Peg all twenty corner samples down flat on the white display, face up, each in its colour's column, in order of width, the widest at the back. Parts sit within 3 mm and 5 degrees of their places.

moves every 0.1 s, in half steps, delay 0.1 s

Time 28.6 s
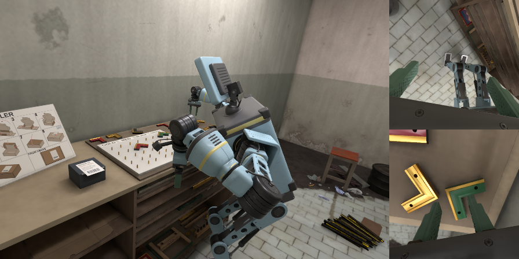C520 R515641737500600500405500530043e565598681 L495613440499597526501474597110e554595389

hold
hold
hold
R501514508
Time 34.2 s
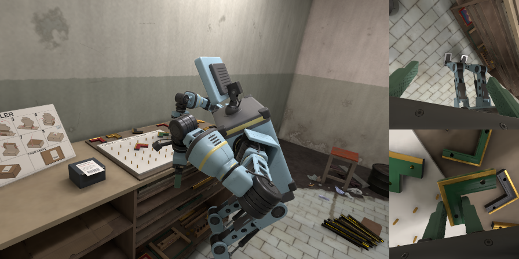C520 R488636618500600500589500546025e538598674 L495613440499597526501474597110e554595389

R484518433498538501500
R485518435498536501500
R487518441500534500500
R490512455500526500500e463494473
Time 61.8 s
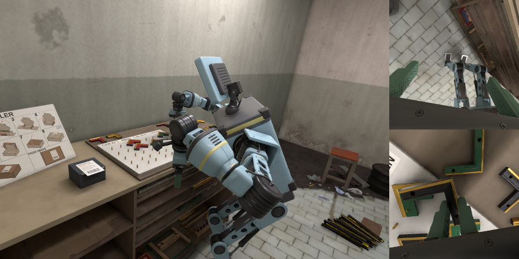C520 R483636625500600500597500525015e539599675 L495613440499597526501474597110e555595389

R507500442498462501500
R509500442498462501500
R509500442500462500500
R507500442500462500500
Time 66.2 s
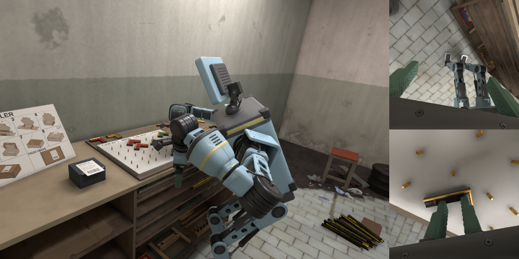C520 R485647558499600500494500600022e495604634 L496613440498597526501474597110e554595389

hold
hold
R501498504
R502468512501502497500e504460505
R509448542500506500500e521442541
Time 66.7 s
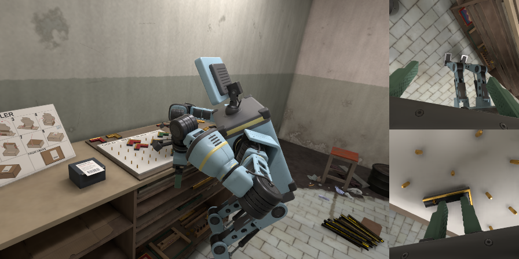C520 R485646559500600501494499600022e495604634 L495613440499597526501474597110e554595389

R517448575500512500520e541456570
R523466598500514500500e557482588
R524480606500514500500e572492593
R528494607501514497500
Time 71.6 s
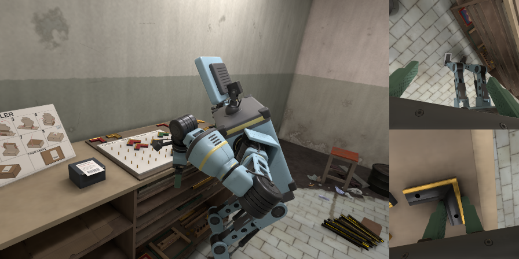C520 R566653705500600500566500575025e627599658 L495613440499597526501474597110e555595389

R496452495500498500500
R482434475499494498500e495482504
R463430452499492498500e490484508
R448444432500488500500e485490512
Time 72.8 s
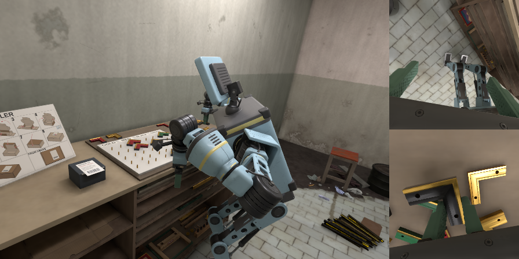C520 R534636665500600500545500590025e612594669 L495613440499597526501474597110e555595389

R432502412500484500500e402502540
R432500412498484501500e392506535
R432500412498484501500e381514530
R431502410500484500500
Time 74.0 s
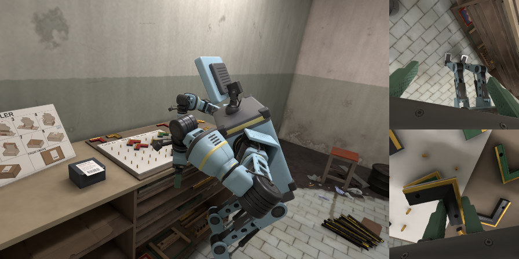C520 R489636608501600500511500599025e532603672 L495613440499597526501474597110e555595389

R434518413498484501500e413496436
R436520417500486500500e420494431
R437518421501486502500e431498434
R451512437499488503500
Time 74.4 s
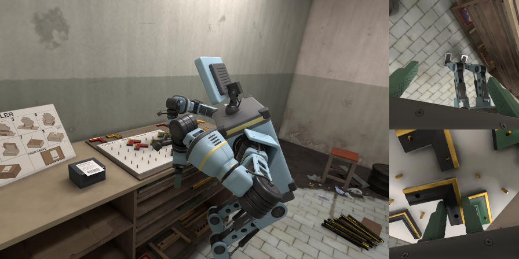C520 R475640589501600500500500600025e512602658 L495613440499597526501474597110e554595389

R468506458499492503500
R484502480
hold
hold
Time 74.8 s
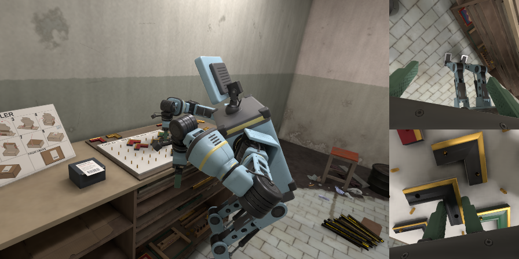C520 R469641582500600500495500600025e504603648 L495613440499597526501474597110e555595389

hold
hold
R501514502
R501526502499498498500
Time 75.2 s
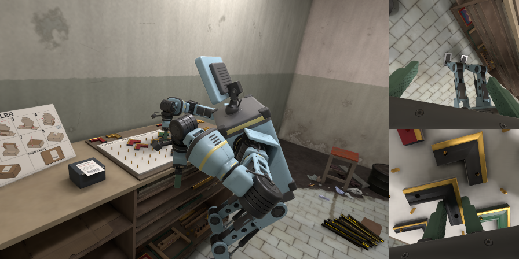C520 R469641582500600500495500600025e504603649 L495613440499597526501474597110e555595389

R501526502
R501520502500500500500
R500518500
R500518500
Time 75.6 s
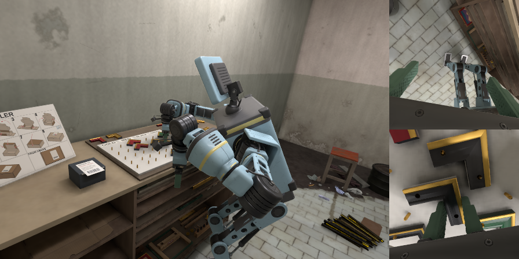C520 R469646582500600500494500600025e505605649 L495613440499597526501474597110e555595389

R500526500502500499500
R500530500502500499510
R501524502502500499507
R500504500
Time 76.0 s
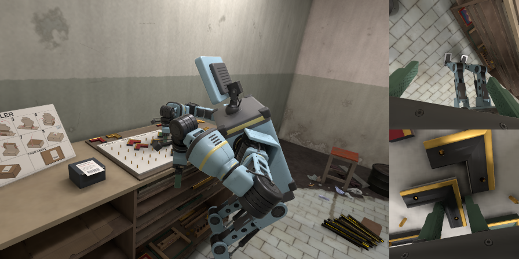C520 R469651582501600500494500600035e505607649 L495613440499597526501474597110e555595389

R501474502
R497448499498500501500
R484456487
R473486478
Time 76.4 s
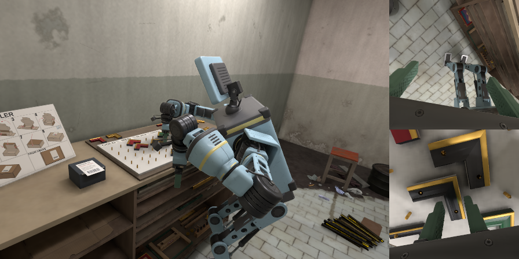C520 R469644582500600499494501600032e505605649 L495613440499597526501474597110e555595389

R479516484
R492530495502500499500
R501536502503500501500
R501536502
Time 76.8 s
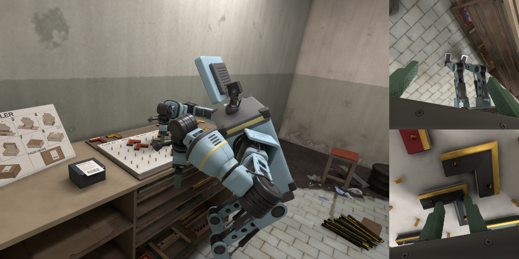C520 R465647579500600500494500600032e502606645 L495613440499597526501474597110e555595389

R501532502
hold
hold
hold
R501502502
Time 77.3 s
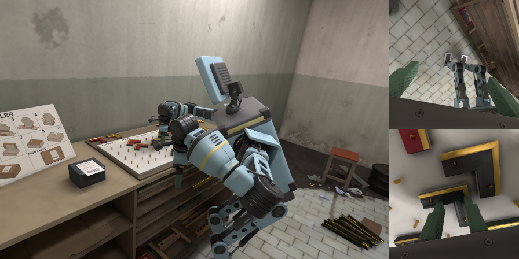C520 R466647579499600500494500600032e502606645 L496613440498597526501474597110e555595389

R503472509e498474501
R513450536502502499500e519450529
R528446566500502500510e544452556
R538462586500502500500
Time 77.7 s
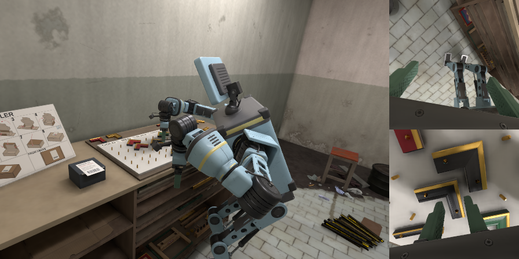C520 R467640584500600501495499600032e503601648 L495613440499597526501474597110e554595389

R542482598500502500500
R540492598500502500500
R543498599
R542500598500502500500
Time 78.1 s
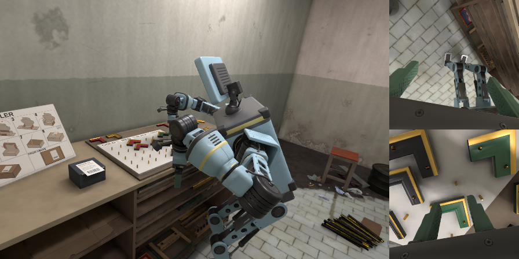C520 R476636605500600501496499600042e519598663 L495613440499597526501474597110e555595389

R541500600
R540500598499502498500
R542500598501504497500
R542500598
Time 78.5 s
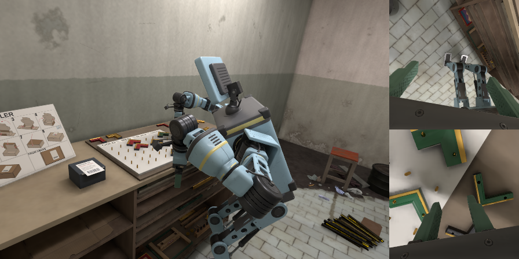C520 R485637626500600500498500600042e539599675 L495613440499597526501474597110e555595389

R540500598500502500500
R540500598500502500500
R543500599
R543500599500502500500
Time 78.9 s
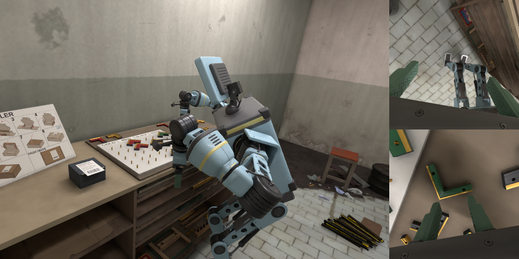C520 R493636645500600500499500600042e559599680 L495613440499597526501474597110e555595389

R540500598e575498502
R541500600502502499500e566504499
R541498600502502499500
R542500598500502500500
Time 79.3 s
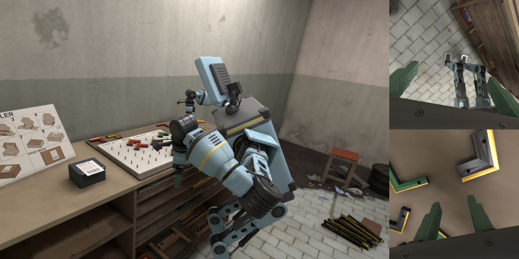C520 R503636669500600501501499600042e576598680 L495613440499597526501474597110e555595389

R542500598500502500500
R540500598500504500500
R541500600e526500495
R540502598502502499500e518502496
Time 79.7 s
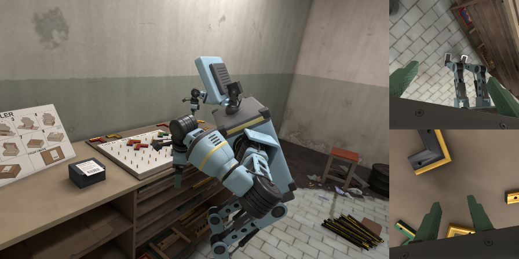C520 R512636688500600500503500600042e586597679 L495613440499597526501474597110e555595389

R543506599e516502496
R541512596502502499500e506502500
R539518596
R538520593500502500500
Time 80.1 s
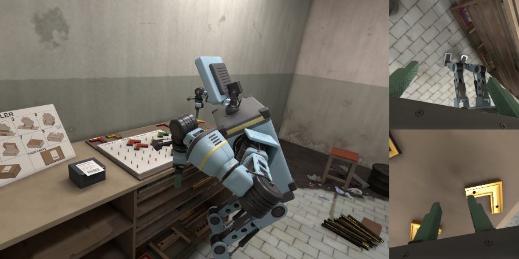C520 R522638712501600500504500600042e589598678 L495613440498597526501474597110e555595389

R536518587
R527510569
R516504545503502501500
R506502523
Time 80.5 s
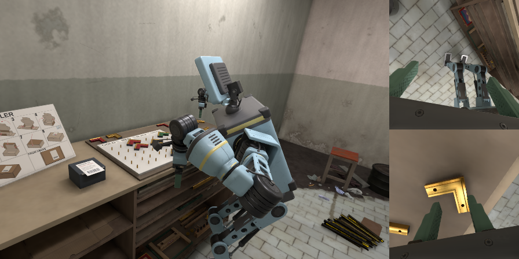C520 R529641729501600500505500600042e587597679 L495613440499597526501474597110e555594389

hold
hold
R499500498
R502502499
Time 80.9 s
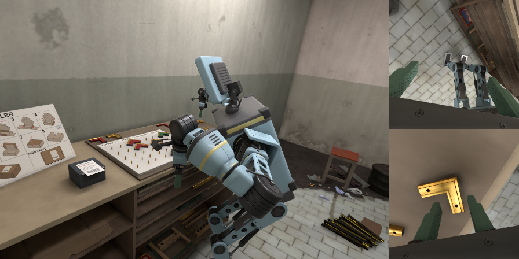C520 R530641730500600501506499600042e586597679 L495613440499597526501474597110e555594389

R508514499
R514530497e513508500
R512542498e516508496
R506548500e508508499
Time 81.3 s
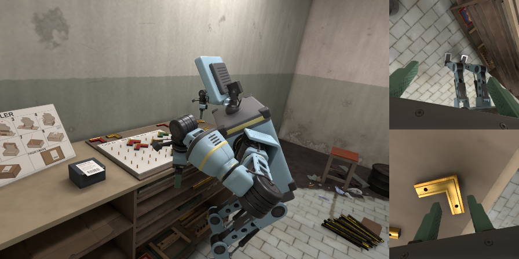C520 R532645730500600501506499600042e588598679 L495613440499597526501474597110e555595389

R502542499
R500528500
R502514499
hold
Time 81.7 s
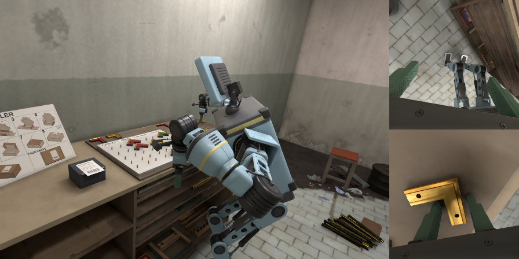C520 R532653730500600501506499600042e590599678 L495613440499597526501474597110e555595389

R500500500
R498500501500500500460
R500500500499500498460
R500500500499500498460
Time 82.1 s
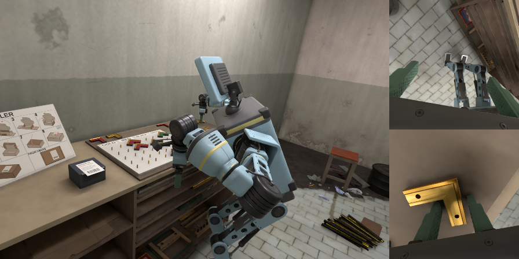C520 R532653730500600501506499600034e590599678 L495613440499597526501474597110e555595389

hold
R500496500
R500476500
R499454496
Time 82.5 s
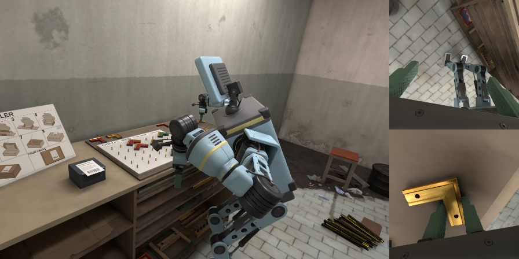C520 R532653730501600500506500600025e589599678 L495613440499597526501474597110e555595389

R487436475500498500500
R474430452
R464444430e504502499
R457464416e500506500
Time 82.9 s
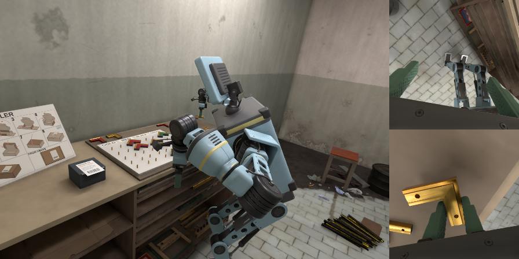C520 R529641725501600501505499600025e590597678 L495613440499597526501474597110e555595389

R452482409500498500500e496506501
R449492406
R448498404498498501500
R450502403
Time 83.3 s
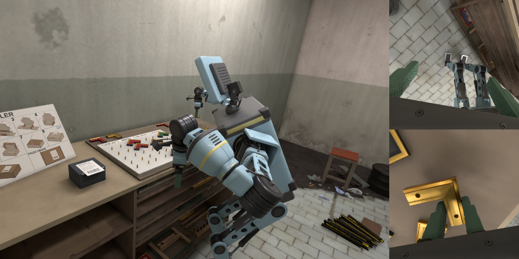C520 R518635703501600501504499600026e589598678 L495613440499597526501474597110e555595389

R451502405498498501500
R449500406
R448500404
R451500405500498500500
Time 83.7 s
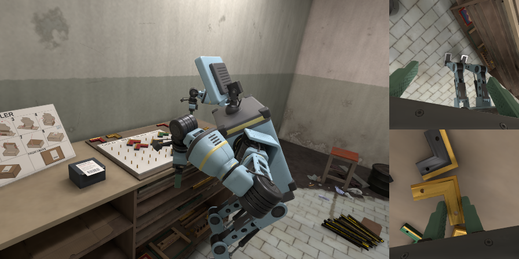C520 R507636682500600501503499600025e583597680 L495613440499597526501474597110e555595389

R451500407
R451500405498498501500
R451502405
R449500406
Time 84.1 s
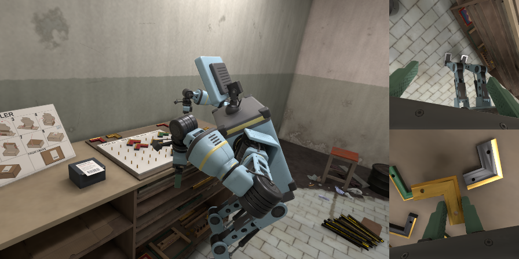C520 R496636662500600501502499600025e570598681 L495613440499597526501474597110e555595389

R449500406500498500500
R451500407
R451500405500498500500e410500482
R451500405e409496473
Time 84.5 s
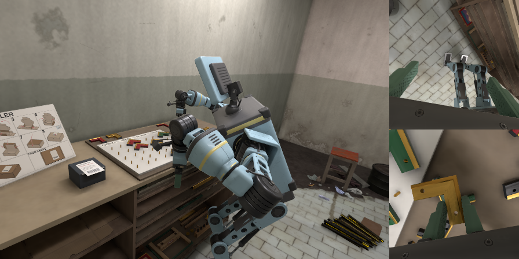C520 R486636644500600501501499600025e552599679 L495613440499597526501474597110e555595389

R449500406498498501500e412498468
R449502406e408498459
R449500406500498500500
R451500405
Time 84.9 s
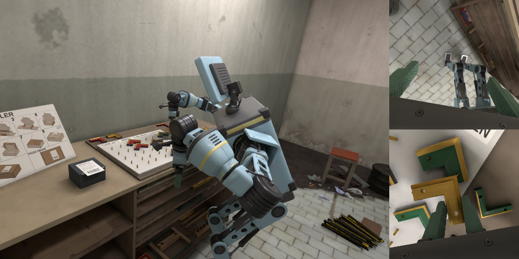C520 R475636624501600500500500600025e532599672 L495613440499597526501474597110e555595389

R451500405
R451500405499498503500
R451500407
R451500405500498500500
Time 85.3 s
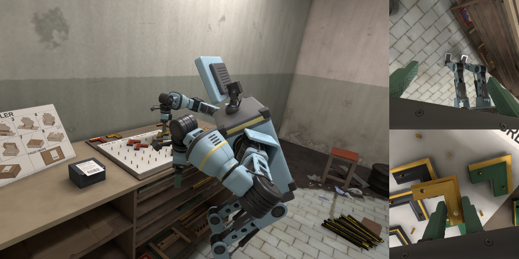C520 R463636600500600500498500600025e514599659 L495613440499597526501474597110e555595389

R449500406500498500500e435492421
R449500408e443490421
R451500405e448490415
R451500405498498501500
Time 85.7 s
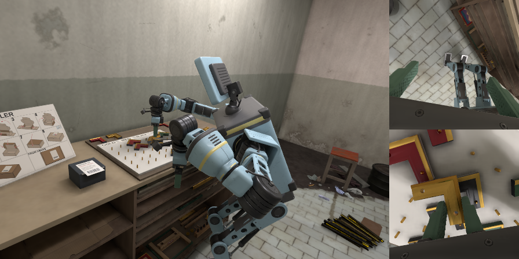C520 R453636583501600500497500600025e499597642 L495613440499597526501474597110e554595389

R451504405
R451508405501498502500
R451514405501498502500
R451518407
